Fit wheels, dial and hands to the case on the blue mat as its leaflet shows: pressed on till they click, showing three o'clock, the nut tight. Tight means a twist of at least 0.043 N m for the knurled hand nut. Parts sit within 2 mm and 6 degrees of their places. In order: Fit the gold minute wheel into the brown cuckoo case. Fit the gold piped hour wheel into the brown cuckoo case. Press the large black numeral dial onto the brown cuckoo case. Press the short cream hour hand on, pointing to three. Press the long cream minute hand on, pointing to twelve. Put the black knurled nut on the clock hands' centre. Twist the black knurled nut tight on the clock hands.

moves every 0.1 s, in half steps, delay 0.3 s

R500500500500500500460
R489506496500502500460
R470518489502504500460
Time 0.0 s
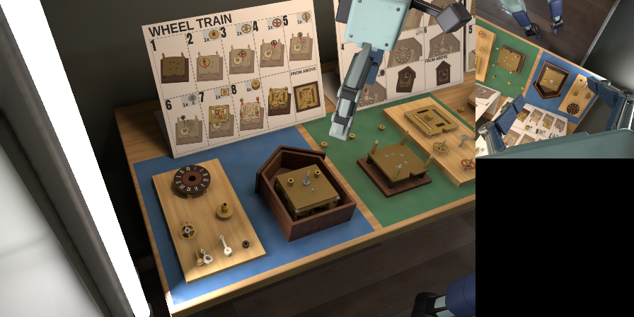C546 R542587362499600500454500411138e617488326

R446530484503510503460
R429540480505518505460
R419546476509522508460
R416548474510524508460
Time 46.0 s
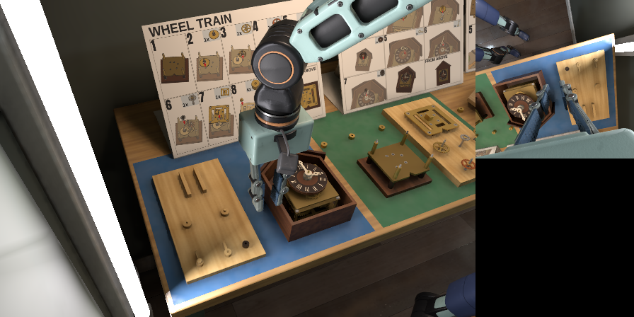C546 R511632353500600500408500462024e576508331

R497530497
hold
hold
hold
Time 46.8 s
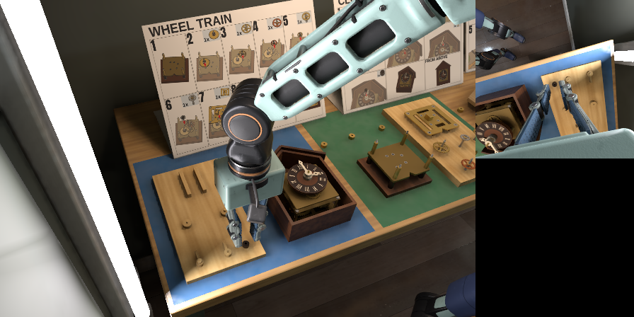C546 R503647346500600499407500463024e565518329

R500520502
hold
R500502500
R500500498502500500476
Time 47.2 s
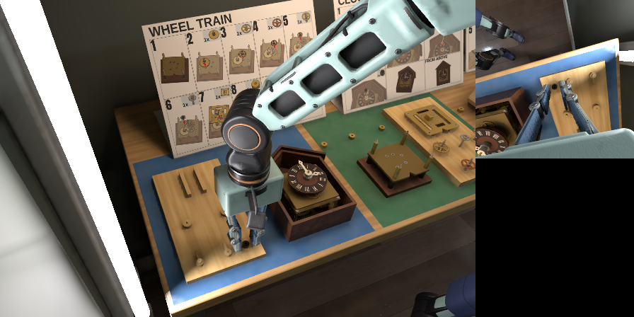C546 R503652346500600499407500463024e563520329

hold
R500500500
hold
hold
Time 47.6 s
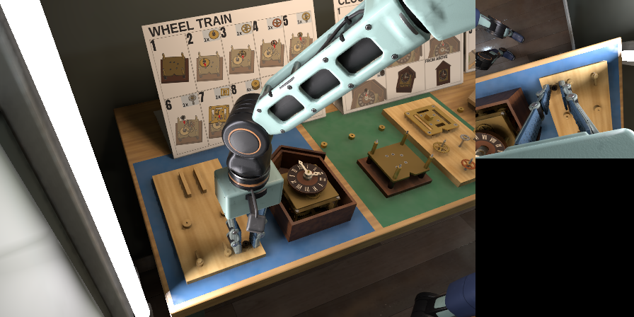C546 R503653346500600500407500463024e563521329

hold
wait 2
R500490500
R500476500500496500500
R502458500500478500500
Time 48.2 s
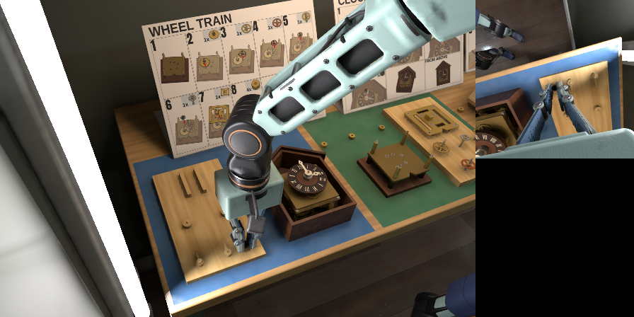C546 R503653346500600500407500463012e563521329

R503446503498458500500
R510432510498440500500
R518424520500426500500
R534430532500422498500
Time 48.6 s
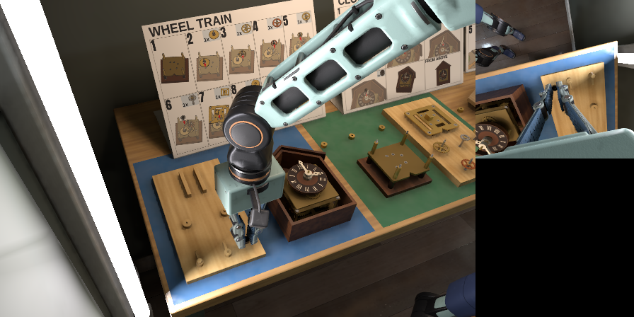C546 R503648346500600500410500456012e565518329

R544442542500420498500
R554462553498420500500
R561478560498420500500
R564490563498420500500
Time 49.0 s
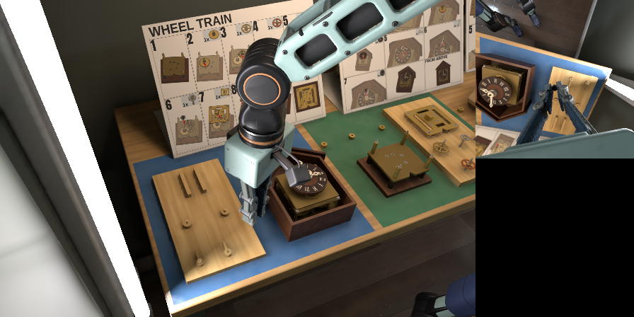C546 R508632350499600501444500417012e576509335

R563498561500422500500
R559502558500424500500
R554504553500432498500
R541512538500454498500
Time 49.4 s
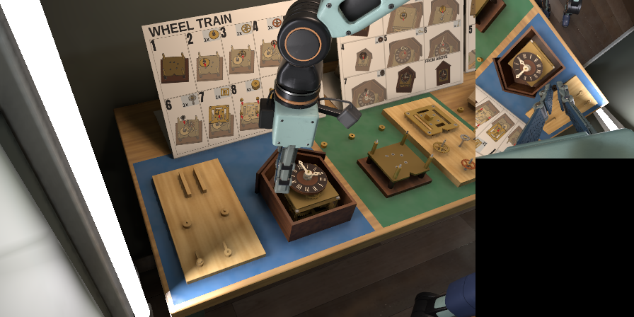C546 R521626363499600500502500400012e588502344

R526520524500476500500
R512514511500490500500
hold
R500500500
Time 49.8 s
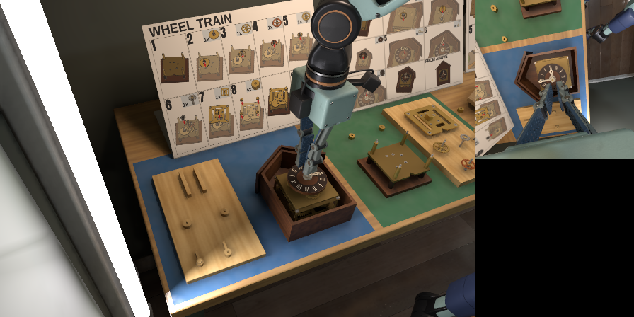C546 R533628374499600500548500413012e596501350

hold
hold
hold
hold
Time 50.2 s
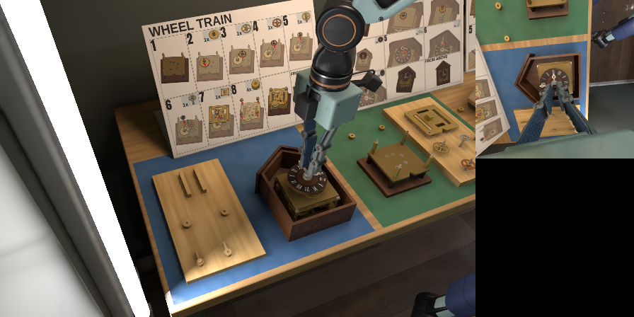C546 R534630375499600500552500415012e596501352

R500504500502500500500
R500508500
R500508500
R500508500
R500508500
R500506500
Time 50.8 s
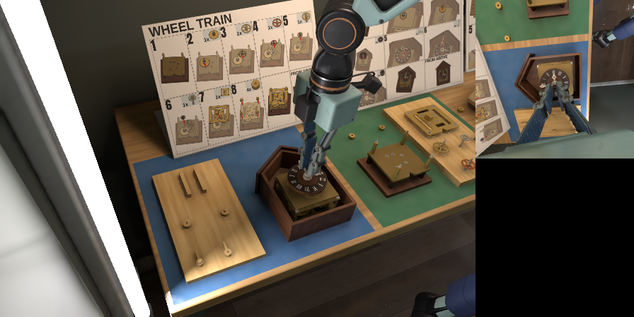C546 R534630375499600500552501415012e595501352

R500500500
hold
hold
hold
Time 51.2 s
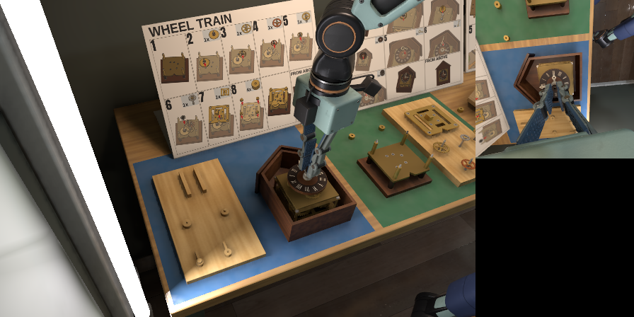C546 R534631375499600500552501415012e595502352

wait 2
R500500500500526500500
R500500500500556500500
R500500500500580500500
R500500500500594500500
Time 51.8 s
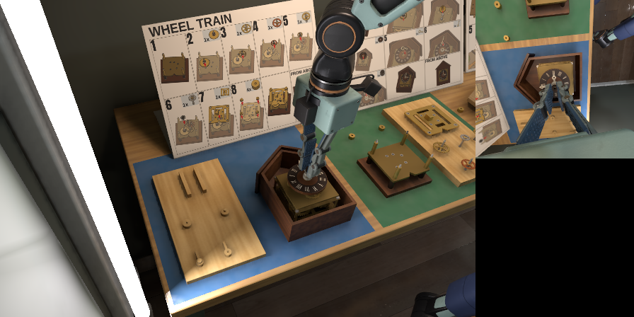C546 R534631375499600500552501415012e595502352

R500500500500602500500
R500500502500602500500
R502500502500602500500
R502500502500602500500
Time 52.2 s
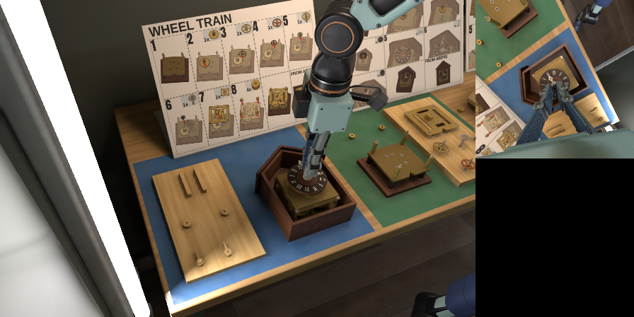C546 R534631375499600501499501400012e593501348

R502500502500606500500
R502500502500604500500
R502498502500602500500
R502498502502602500500
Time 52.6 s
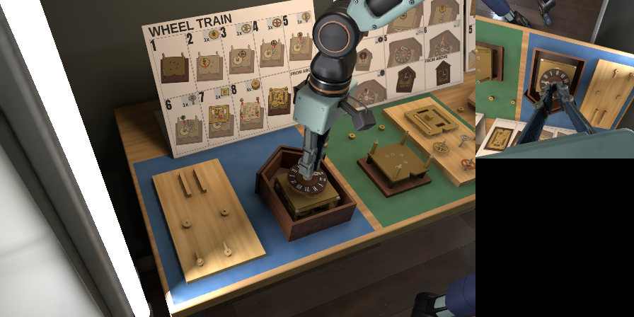C546 R534631375499600501428500431012e589501342

R502498502502602500500
R502498502502604502500
R502498502502604502500
R502498502500602500500
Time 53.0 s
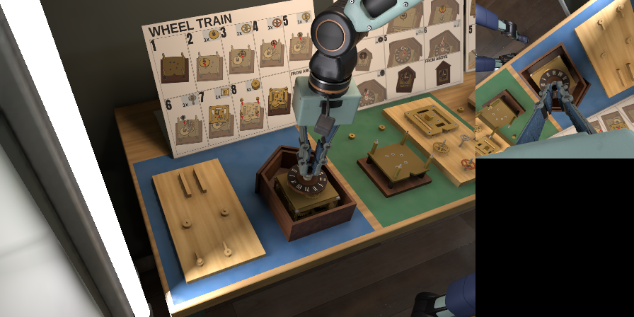C546 R534632375499600500400499502012e586501337

R502498502500604500500
R501498504502602500500
R501498504502586500500
R501498504502566500500
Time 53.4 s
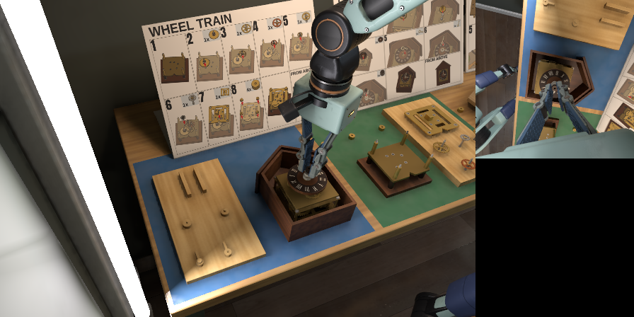C546 R534632375499600500431499572012e583502331

R499498504502538500500
hold
hold
R500500500500500500500
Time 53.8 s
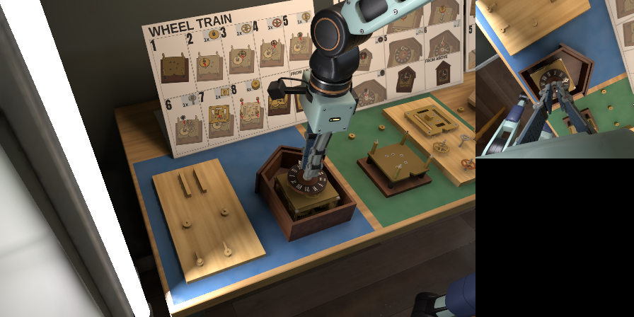C546 R534632375499600500489499599012e580504326

hold
hold
hold
R500500500500498500514
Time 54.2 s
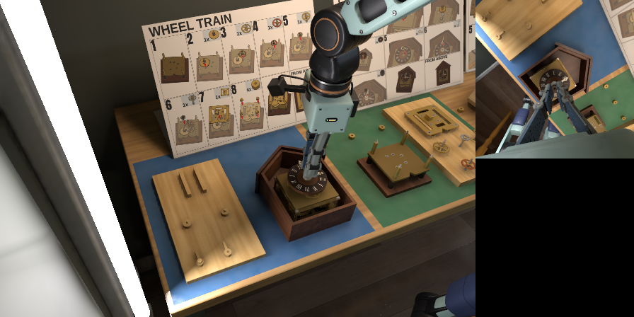C546 R534632375499600501496499600012e580504325

R500500500500500500509
R500500500500500500500
hold
R500500500500498500500
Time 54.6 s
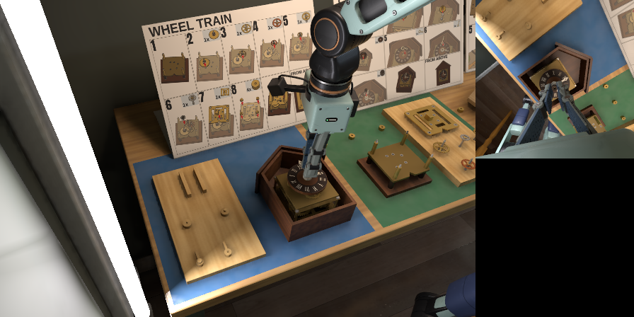C546 R534632375499600501495499600017e580504325

R500500502500488500500
R500498502500472500500
R500498502500454500500
R502498502500440500500
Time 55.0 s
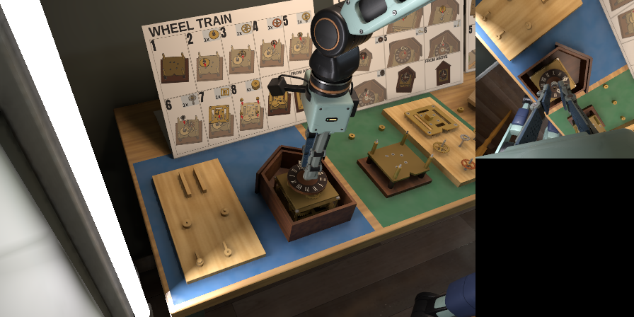C546 R534632375499600501494499600021e580504325

R502500500500420498500
R500502498500402498500
R498500500500392500500
R500500500500390500500
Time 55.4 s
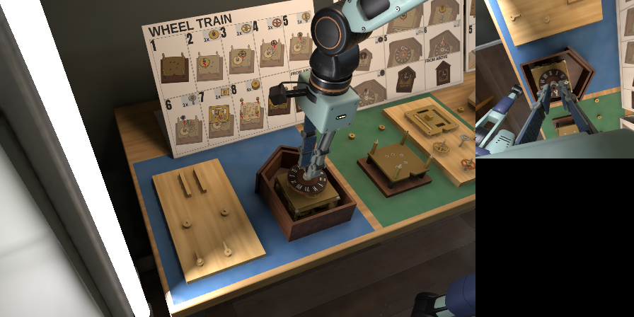C546 R534631375499600501456499590021e581503328

R502500500500392500500
R500500500500392500500
R500500500500390498500
R500500500500390498500
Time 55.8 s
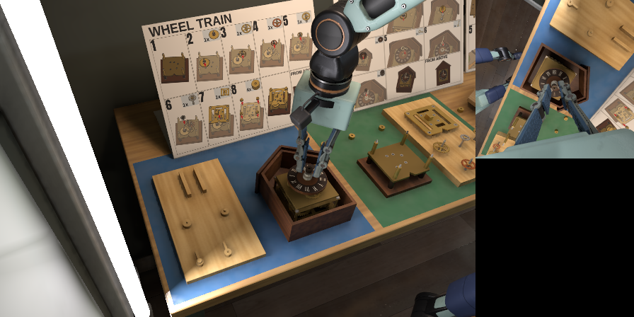C546 R534631375499600501404499529021e585502334

R498500500500390500500
R500500500500390500500
R502500498500388498500
R500500498500390498500
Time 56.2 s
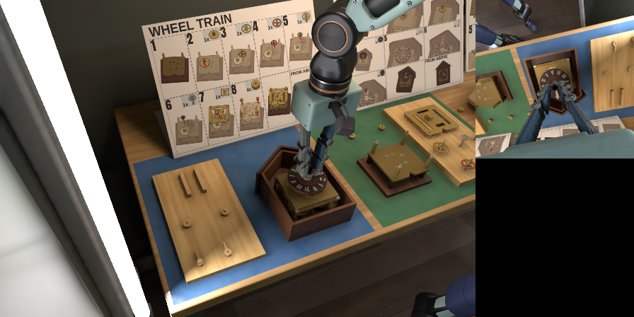C546 R534631375499600501414500448021e588501340

R500502500498390500500
R500502500498390500500
R500500500500390500500
R498498498500390500500
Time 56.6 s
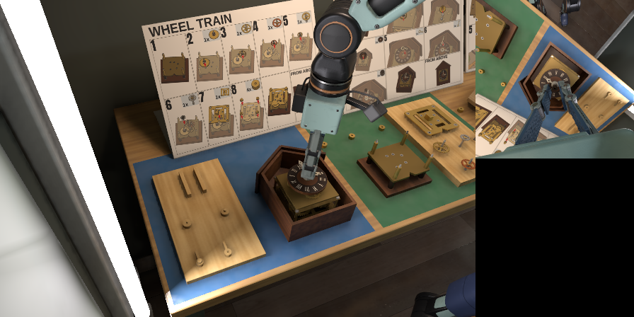C546 R534631375499600501481501402021e591501345

R500500500500390500500
R500500502500390500500
R500500500500390498500
R500500498502390500500
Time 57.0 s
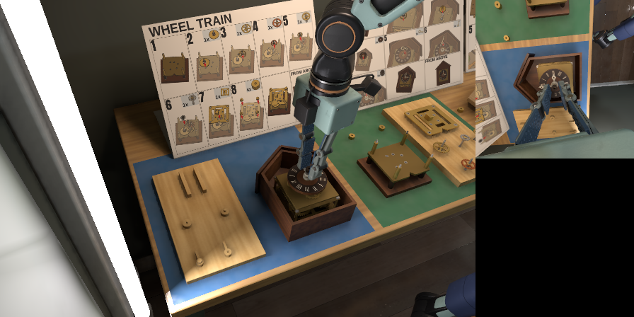C546 R534631375499600501561501421021e595502351

R500502498500392500500
R500500500500392500500
R498500500500406500500
R500500500500426500479
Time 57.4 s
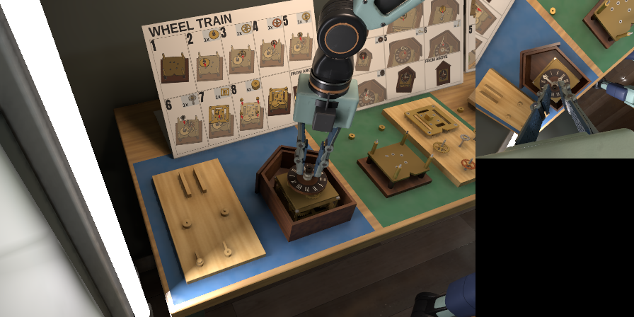C546 R534631375499600501600501493021e598503357

R500500500500454500500
hold
R500500500500498500500
R500500500500502500500
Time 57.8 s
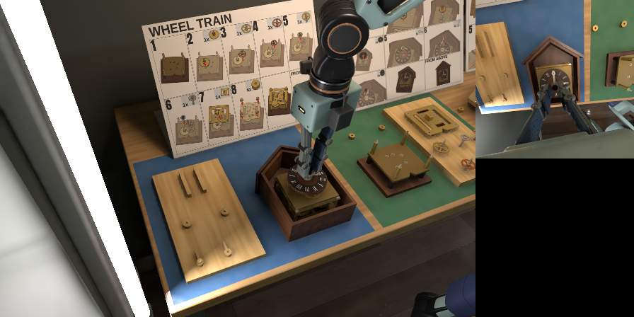C546 R534631375499600501584500554015e601505363

R500500500500524500500
R500500500500552500500
R500502500500580500500
R500502500500600500500
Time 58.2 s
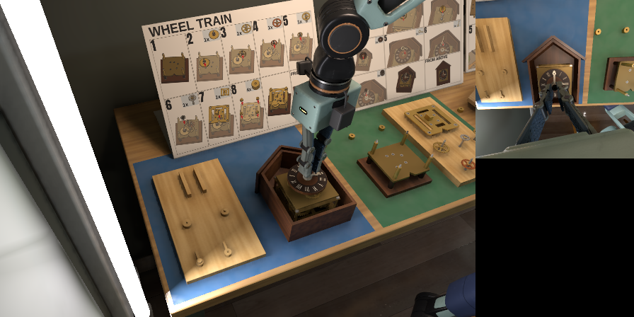C546 R534631375499600501584500555012e601505364

R500502500500610500500
R500502500500612500500
R500502500500614500500
R500502500500612500500
